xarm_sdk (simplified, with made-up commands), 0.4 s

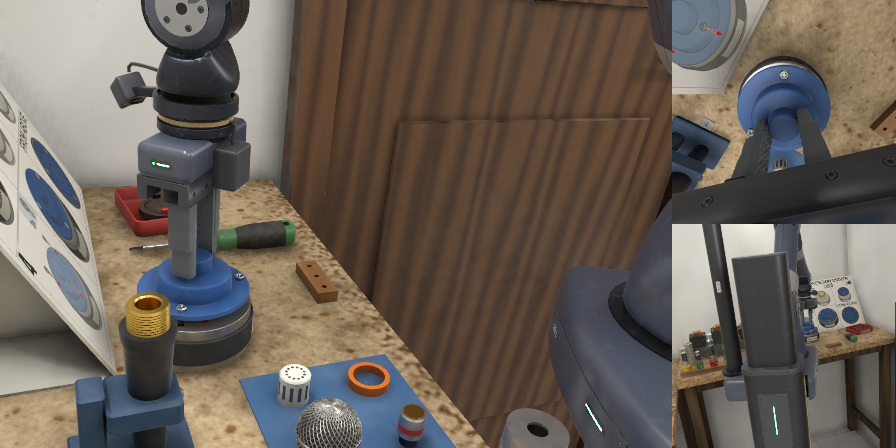R 518 -41 94, -1 0 -100, -26 -96 0, 29. Camera 401 496 392, -1 -91 -42, -99 -3 11
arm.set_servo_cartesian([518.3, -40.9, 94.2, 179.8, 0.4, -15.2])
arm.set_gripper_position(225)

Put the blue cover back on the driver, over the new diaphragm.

arm.set_servo_cartesian([518.9, -40.8, 94.1, 179.8, 0.4, -15.2])
arm.set_gripper_position(210)
